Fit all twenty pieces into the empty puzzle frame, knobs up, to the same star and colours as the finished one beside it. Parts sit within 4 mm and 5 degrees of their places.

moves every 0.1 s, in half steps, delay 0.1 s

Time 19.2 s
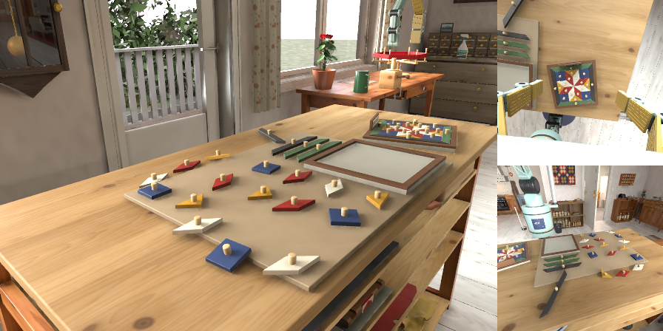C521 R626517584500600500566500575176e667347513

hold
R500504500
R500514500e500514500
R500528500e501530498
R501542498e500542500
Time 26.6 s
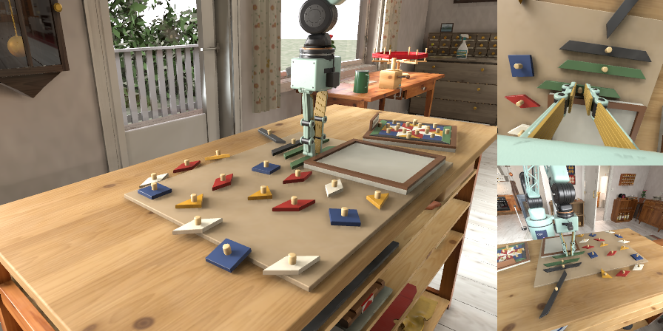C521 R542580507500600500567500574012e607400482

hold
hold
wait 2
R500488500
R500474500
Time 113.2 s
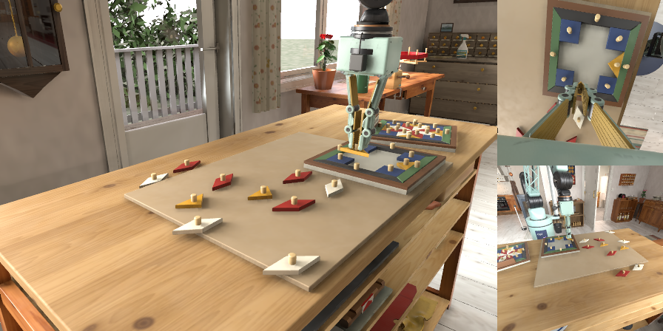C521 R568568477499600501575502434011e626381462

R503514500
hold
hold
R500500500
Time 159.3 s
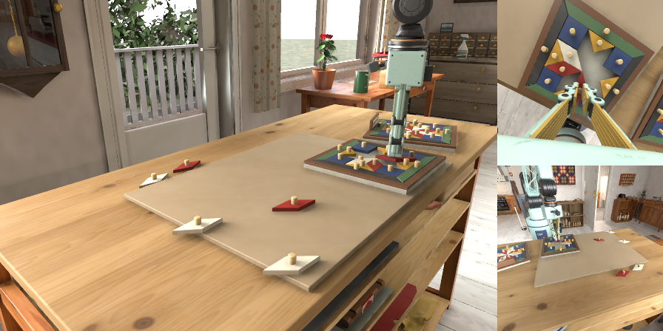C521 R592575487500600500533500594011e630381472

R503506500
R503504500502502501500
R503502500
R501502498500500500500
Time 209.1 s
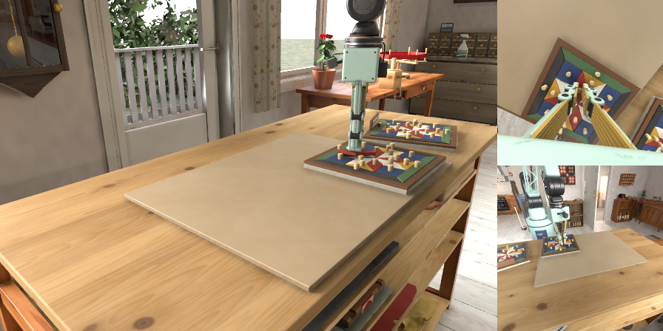C521 R568574495500600500533500595011e621387475

R500512500
R500510500
R500508500
R499504502
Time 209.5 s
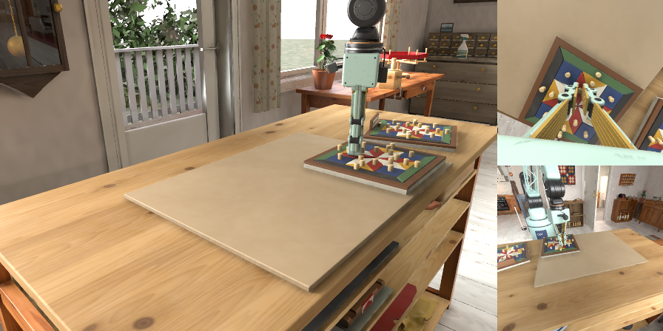C521 R568576495500600500533500594011e620388475

R499502502
R499502502
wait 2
R500502500500500500510
hold
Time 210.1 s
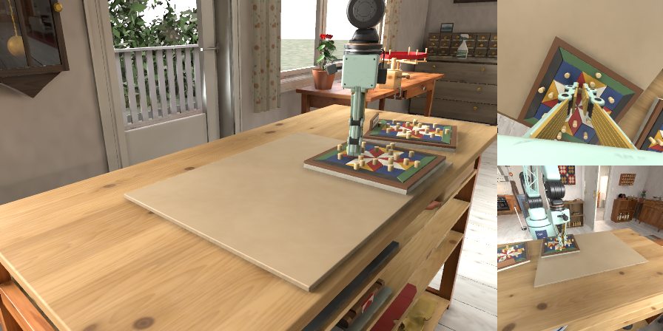C521 R568577495500600500533500594011e620388476

hold
hold
hold
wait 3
R500490500
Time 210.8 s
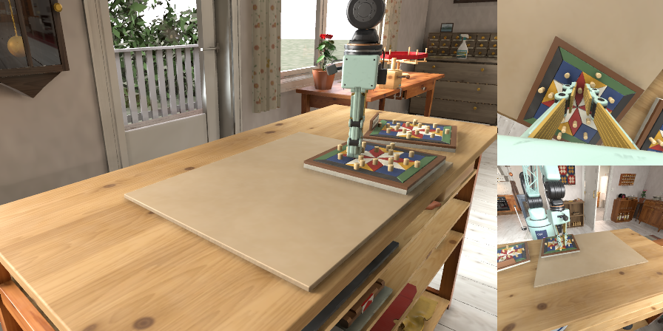C521 R568577495500600500533500594021e619388476

R500478500500500500540
R500460500500500500540
R497448500500500500540
R493436503500500500540
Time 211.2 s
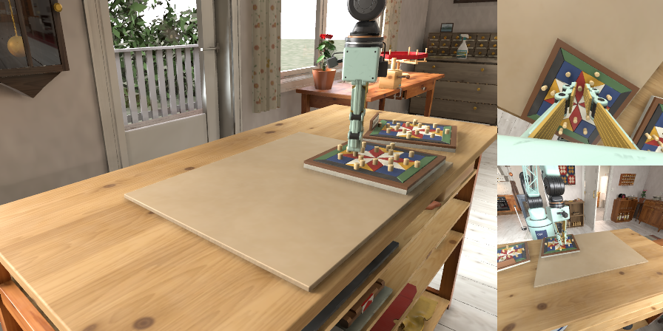C521 R568569495500600500533500594031e625384473

R488434503498500499540
R480434508498500499540
R472438512498500499540
R469446512501500498540
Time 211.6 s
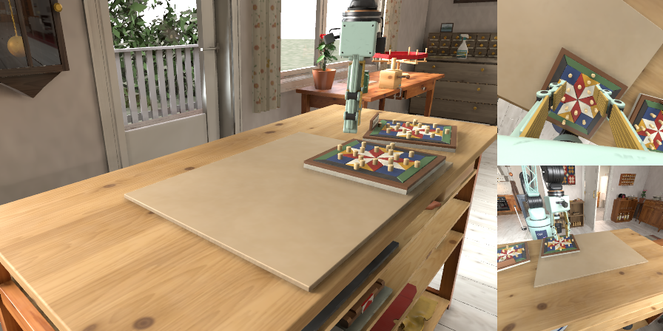C521 R564555497500600500533500594088e633379471

R470458511501500498532
R478472507
R488486506
R493494503
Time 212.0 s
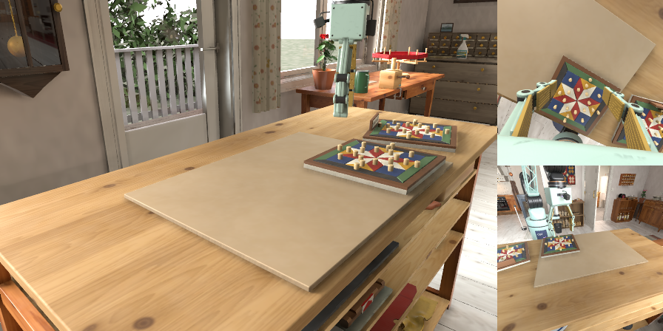C521 R559548499501600500533500594120e634378470

hold
R497498500
hold
hold
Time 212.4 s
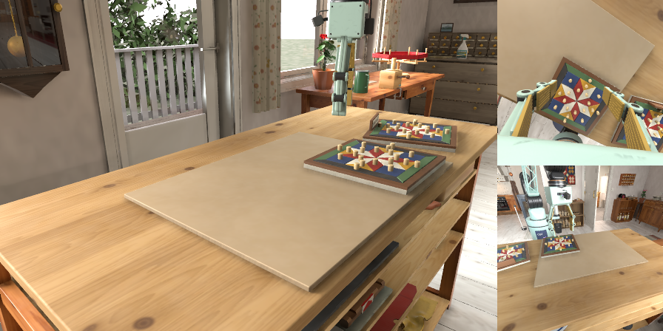C521 R558548499500600500533500594120e634378470

hold
hold
hold
hold
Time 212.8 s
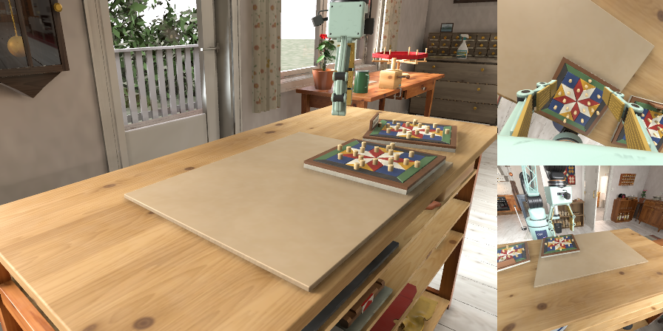C521 R558548499500600500533500594120e634378470

hold
hold
hold
hold
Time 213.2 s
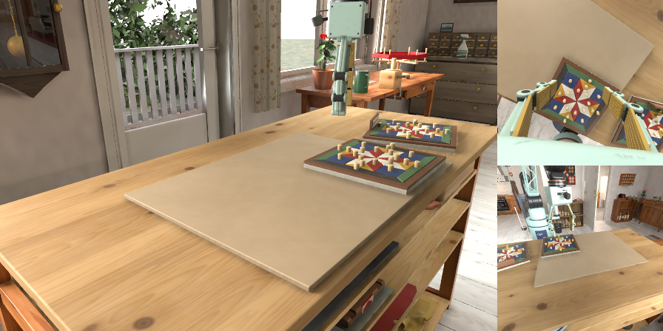C521 R558548499500600500533500594120e634378470

done
